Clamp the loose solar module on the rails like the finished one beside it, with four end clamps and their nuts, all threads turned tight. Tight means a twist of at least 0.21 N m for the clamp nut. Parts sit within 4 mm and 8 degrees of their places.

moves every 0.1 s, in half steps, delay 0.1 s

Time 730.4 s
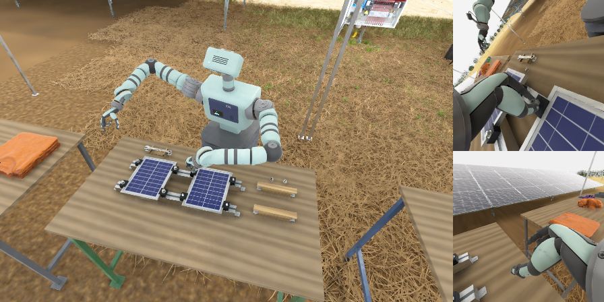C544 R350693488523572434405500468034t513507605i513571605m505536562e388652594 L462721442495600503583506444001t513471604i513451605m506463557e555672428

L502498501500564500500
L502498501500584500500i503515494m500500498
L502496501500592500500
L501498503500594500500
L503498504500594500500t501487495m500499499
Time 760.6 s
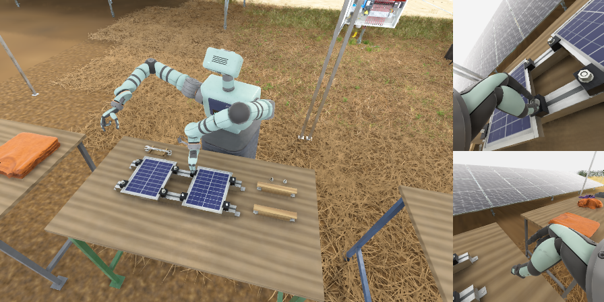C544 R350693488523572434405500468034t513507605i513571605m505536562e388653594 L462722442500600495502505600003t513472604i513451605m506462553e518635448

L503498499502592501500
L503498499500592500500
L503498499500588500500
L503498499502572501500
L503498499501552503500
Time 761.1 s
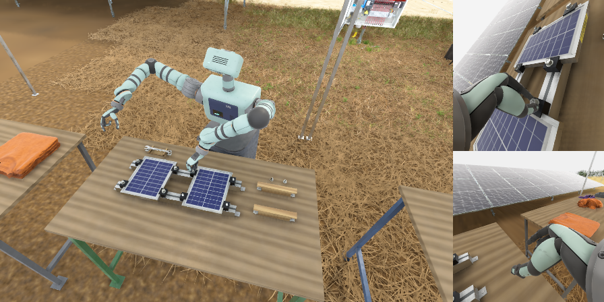C544 R350693488523572434405500468034t513507605i513571605m505536562e388653594 L462722442497600496576505564002t513471604i513451605m506462553e537635439

L503498499501528503500
hold
hold
hold
hold
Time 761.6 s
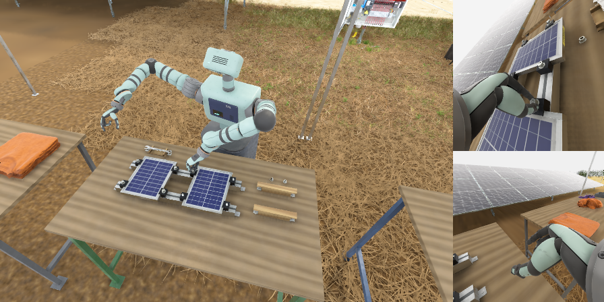C544 R350693488523572434405500468034t513507605i513571605m505536562e388653594 L462722442495600497587505550002t513471604i513451605m506462553e543636437

L503498499
hold
L503498499
hold
Lt499487495
hold
Lt499493498i501507498
Lt501500500i500499500
L503496499t500501500
Lt500501500i500498500
Lt500502500i500498500
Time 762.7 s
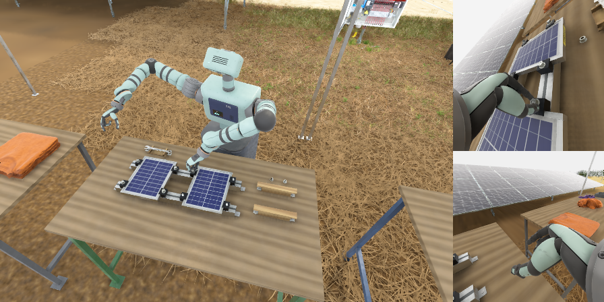C544 R350693488523572434405500468034t513507605i513571605m505536562e388653594 L462722442495600498587505550005t513473604i513450605m506462553e543636437

Lt500502500i500497500
Lt500505500i500496500m500502503
Lt499504500i499496500m500501503
Lm499501507
Lt500501500i500498500m499501506
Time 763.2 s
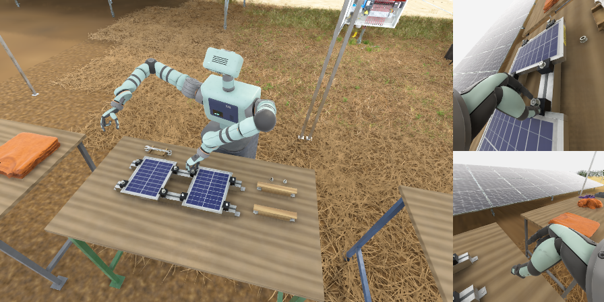C544 R350693488523572434405500468034t513507605i513571605m505536562e388653594 L462722441495600497587505550012t513478604i513444605m506463556e543636437

L504496502500492500500m500502504
L504496502500480500500m500500503
L502496501500456500500
L502496501500424500500
L501496503500404500500m500499501
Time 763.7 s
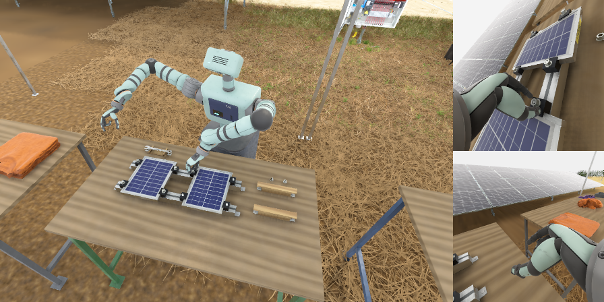C544 R350693488522572434405500468034t513507605i513571605m505536562e388653594 L462722441496600497571505570012t513478604i513443605m505464561e540636438

L503498504500398500500
L504498502498398499500
L504498502499398497500
L504498502501398498500
L504496502500400500500
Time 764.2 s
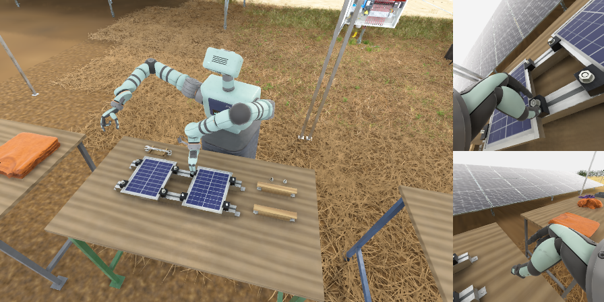C544 R350693488523572434405500468034t513507605i513571605m505536562e388653594 L462722441501600496484505599013t513478604i513443605m505463562e518636447

L502496501500400500500
L501498503500400500500
L503498504500414500500
L504498502500438500500
L504498500500464500500
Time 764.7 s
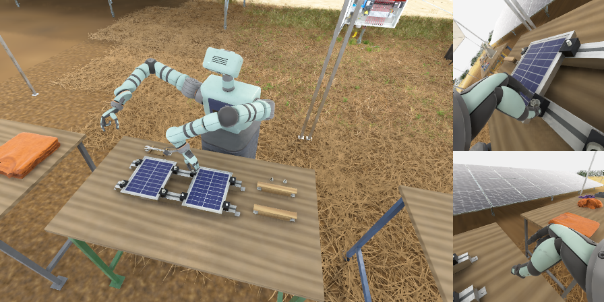C544 R350693488523572434405500468034t513507605i513571605m505536562e388653594 L462722442504600498414504550013t513478604i513443605m505463562e506644452

hold
hold
hold
L504498502498504499500t500497500i500502500
L504498502498506499500t500495500i500504500
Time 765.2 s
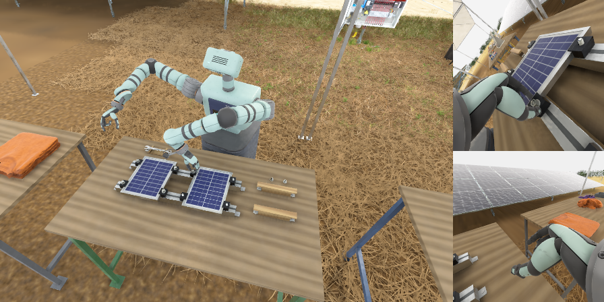C544 R350693488523572434405500468034t513507605i513571605m505536562e388653594 L463722442504600498409505542012t513478604i513443605m505463562e505646453

L504498502498504499500i500504500
Lt500496500i500505500
Lt500496500i500505500
Lt499501500i500505500
Lt500501500i501505500
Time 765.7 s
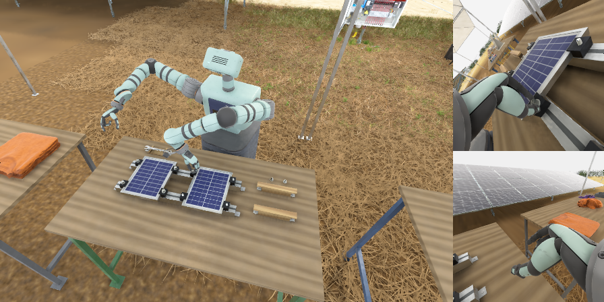C544 R350693488523572434405500468034t513507605i513571605m505536562e388653594 L463722442505600497410506543005t513474605i513450605m505463562e504645453

Lt500498500i500502500
Lt501487496i502511496m500500499
Lt502476491i504520490m500500497
Lt503470486i505526485
Lm500500497
Li506526486m500500497
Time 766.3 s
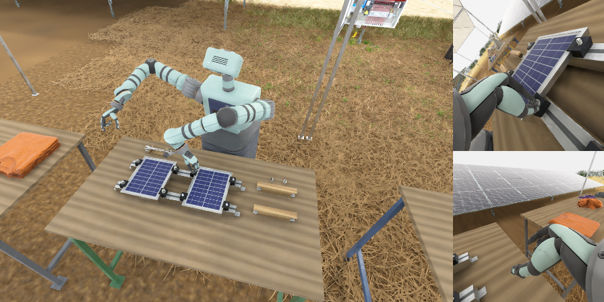C544 R350693488523572434405500468034t513507605i513571605m505536562e388653594 L463722442505600497410506543001t513472604i514453605m505463559e504646453

hold
L504496500m500500497
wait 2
L505496503500508500500m500500498
L505496503500516500500
L504496500500522500500
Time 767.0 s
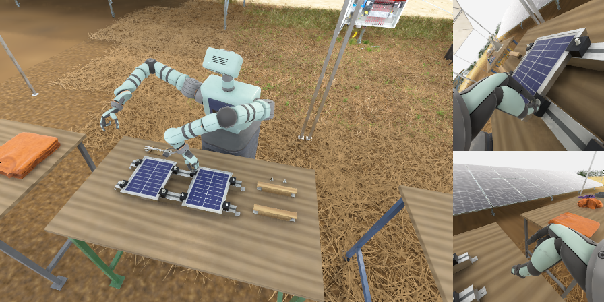C544 R350693488523572434405500468034t513507605i513571605m505536562e388653594 L463722442505600497412506547002t513472604i513453605m506463555e505645453

L504496500500526500500m500499498
L504496500500530500500
L504496500500530500500
L504496500500530500500
L504496500500530500500
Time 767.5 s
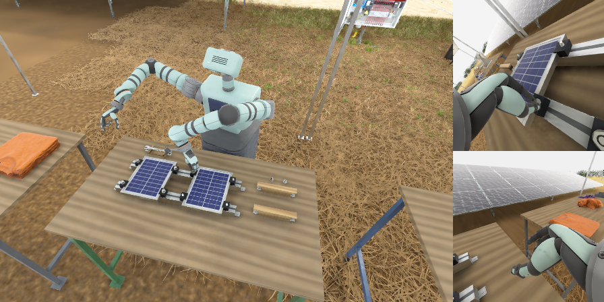C544 R350693488523572434405500468034t513507605i513571605m505536562e388653594 L463722442504600496429506570002t516472604i513453605m506462553e507641453

L503496499499530502500
L503496499499530502500
L503496499500530500500t497472487i506526485
L503496499500530500500
L503496499500528500500
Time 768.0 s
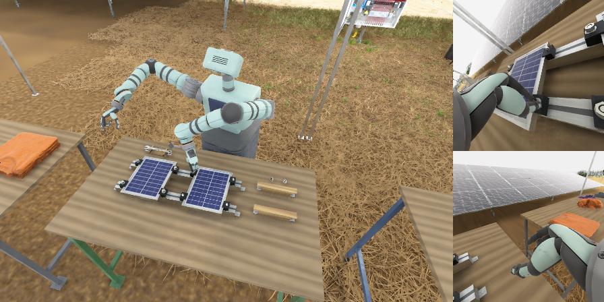C544 R350693488523572434405500468034t513507605i513571605m505536562e388653594 L463722442503600495448506585001t519471604i513453605m506462553e510639452

L501496498500528500500t494472487e516498488
L501496498500526500500
L501496498499522502500t492473487
L501496498499520502500
L501496498500518500500
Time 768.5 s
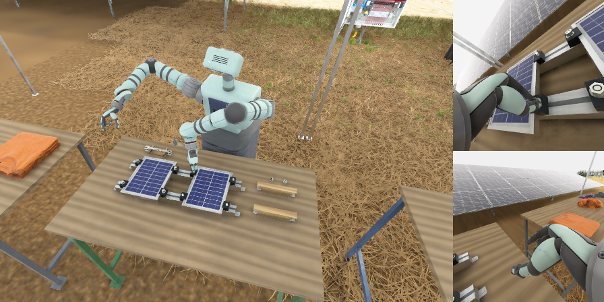C544 R350693488523572434405500468034t513507605i513571605m505536562e388652594 L463722442501600494469506595001t520471604i513453605m506462553e513637450

L503496499502518501500
L502496501502520501500
L504496500500520500500t494473487
L504496500500518500500
L503496499500518500500t493473487i505528484
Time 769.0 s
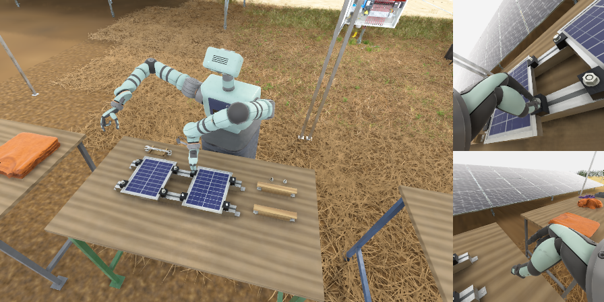C544 R350693488523572434405500468034t513507605i513571605m505536562e388652594 L463722442500600495486505599002t517471604i513452605m506462553e516636448

L504496500500520500500
L504496500499520502500
L504496502499518502500
L504496502500518500500
L504496502500518500500
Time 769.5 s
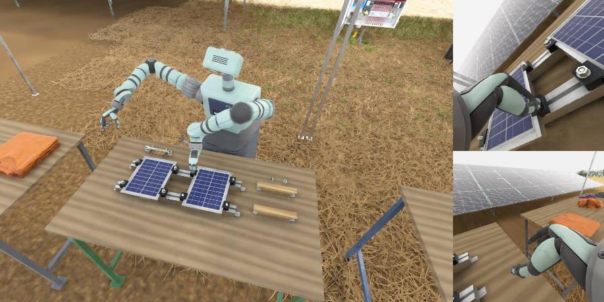C544 R350693488523572434405500468034t513507605i513571605m505536562e388652594 L463722442499600494505506600002t517471604i514452605m506462553e520634446

L503496499500520500500
L504496502500518500500t492473487
L504496502500510500500
hold
L498496508500502500500t508490495i505524486
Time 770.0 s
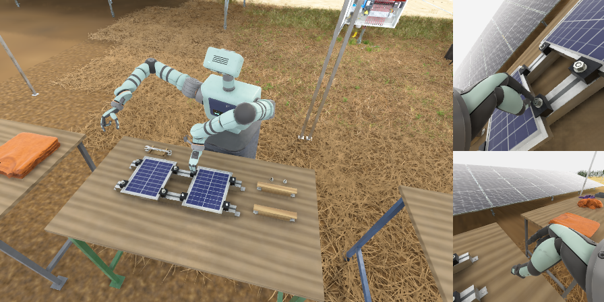C544 R350693487523572434405500468034t513507605i513571605m505536562e388652594 L464722440499600495516506599000t507452596i515458603m506461552e523634445

Lt508493497i504521487
L500490513i504520488
L500480513t507499500i503514492m500501503
L500470512t504510505i500502499m500504505
L500478509t503517507i499492502m500502508
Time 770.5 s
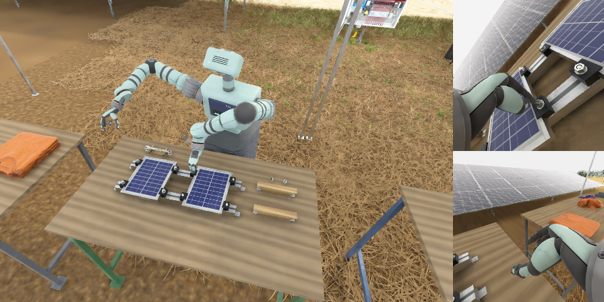C544 R350693488522572434405500468034t513507605i513571605m505536562e389652594 L463719441499600494517506598000t507455598i515463601m506463554e524632446

Lt504515506i498488504m500500505
L503498499t504513505i499489504m500500503
L504498497t506508503i499494502m500500502
Lt503503501
Lm500500502
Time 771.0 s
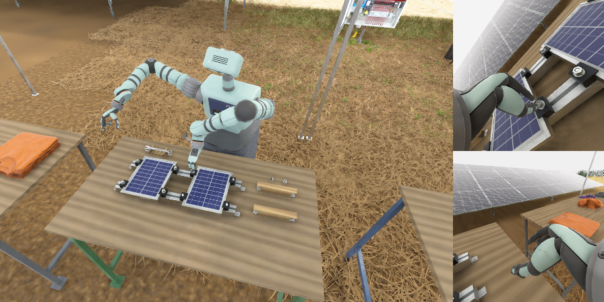C544 R350693488523572434405500468034t513507605i513571605m505536562e388652594 L463718442499600494517506598000t512470604i514451606m506464560e524631446

hold
hold
L502498501
hold
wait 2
Lt500503500i500497500
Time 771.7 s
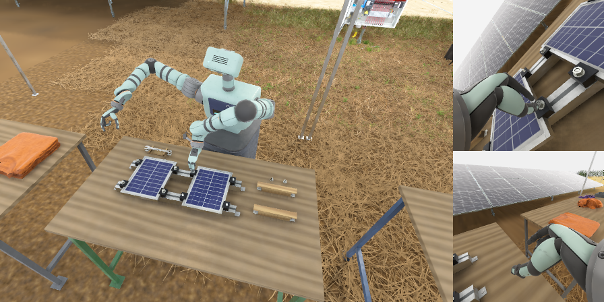C544 R350693488523572434405500468034t513507605i513571605m505536562e388652594 L463718442499600494517506598001t513471604i513451606m506464562e524631446

Lt500508500i499493500
Lt500507500
hold
hold
hold
hold
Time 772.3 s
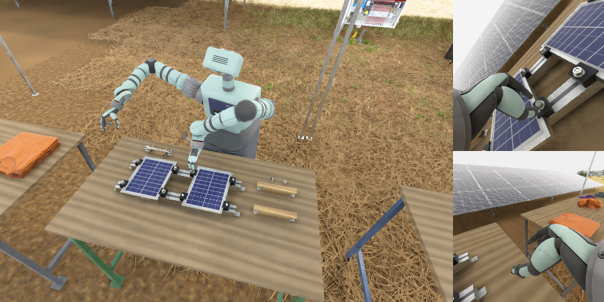C544 R350693488523572434405500468034t513507605i513571605m505536562e388652594 L463718442499600494517506598011t513478604i513444606m506464562e524631446

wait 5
L504496502
L504496502500498500500
L502496501500486500500
L502496501500470500500
L502496501500440500500
L502498501500418500500
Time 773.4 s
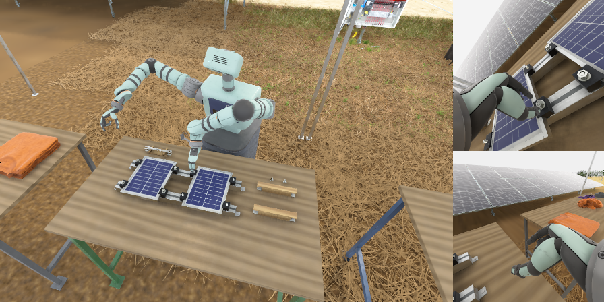C544 R350693488522572434405500468034t513507605i513571605m505536562e388652594 L463718442500600495491505599011t513478604i513444606m506464562e519632449

L501498503500428500500
L502496501500450500500
L504496500500474500500
hold
hold
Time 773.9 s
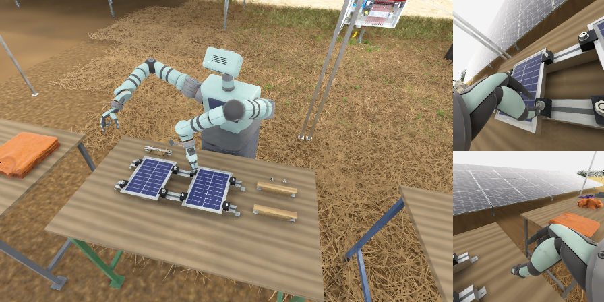C544 R350693488523572434405500468034t513507605i513571605m505536562e388652594 L463718442502600495453505588011t513478604i513444606m506464562e512635452

hold
hold
L502498501
hold
L502498501
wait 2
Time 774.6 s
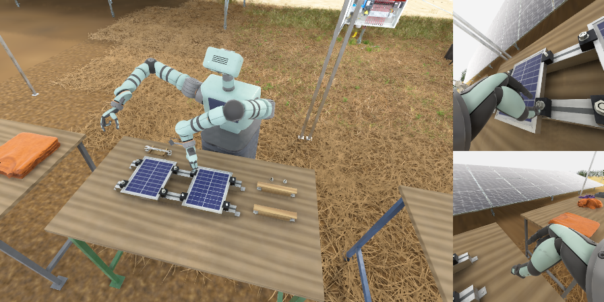C544 R350693488523572434405500468034t513507605i513571605m505536562e388652594 L463718442503600495453505588011t513478604i513444606m506464562e512635452

L503506499499508502500
L501514498499514502500
L500516500500516500500
L502514501500516500500
hold
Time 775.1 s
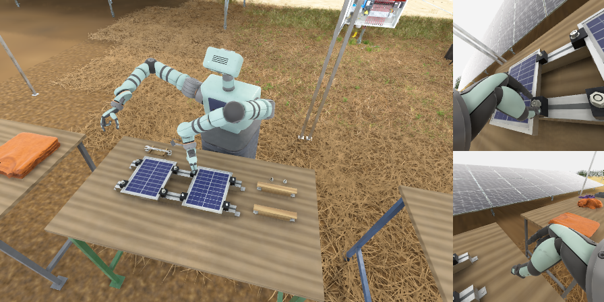C544 R350693488523572434405500468034t513507605i513571605m505536562e388652594 L462722442502600495463505593011t513478604i513444606m506464562e512637451

hold
L504498502
hold
Lt500497500i500504500
Lt500495500i501506500
Li501506500
Lt500496500i501506500
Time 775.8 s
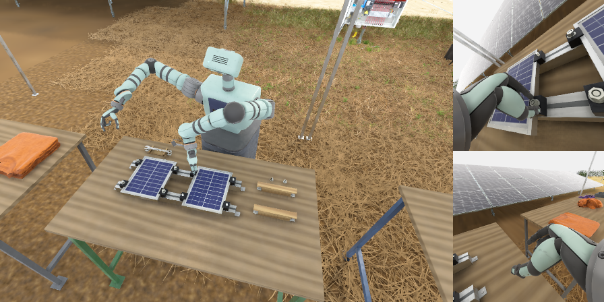C544 R350693488523572434405500468034t513507605i513571605m505536562e388652594 L462722442501600495464505593006t513475604i513448606m506464562e512637450

Lt500496500i501506500
Lt499500500i500504500
Lt501490497i502511496m500500499
Lt502479491i504521489m500500498
Lt504471487i506528484m500500497
Li505526485
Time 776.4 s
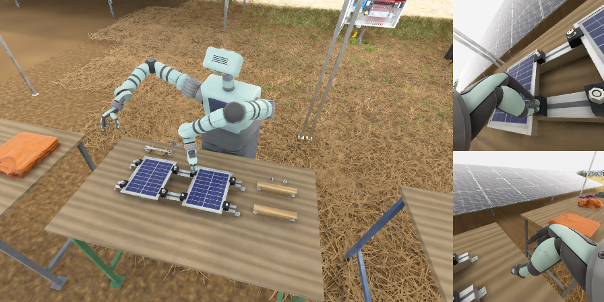C544 R350693488523572434405500468034t513507605i513571605m505536562e388652594 L462722441501600495464505593001t513472604i513453605m506464561e512637450

L502496501i506527485m500500497
Lt504472487
Lm500500497
hold
hold
Lm500500497
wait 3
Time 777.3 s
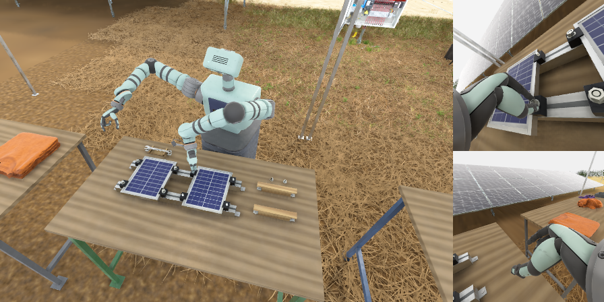C544 R350693488523572434405500468034t513507605i513571605m505536562e388652594 L462722441501600495464505593001t513472604i513453605m506464554e512637451

Lm500499499
hold
L503494499
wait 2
L502496501500508500500
L502496501500516500500
L504496502500518500500
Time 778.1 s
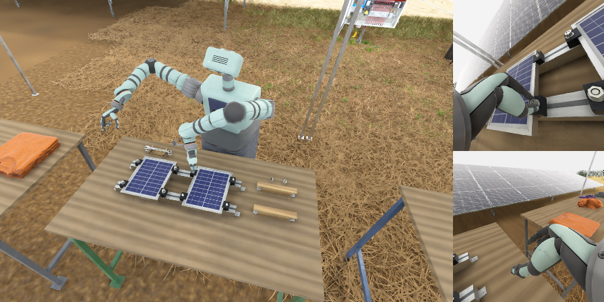C544 R350693488523572434405500468034t513507605i513571605m505536562e388652594 L462722441501600495470505595002t513472604i513453605m506463553e513636450

L502496501499518502500
L502496501499518502500
L502496501500518500500
L502496501500518500500
L502496501500518500500
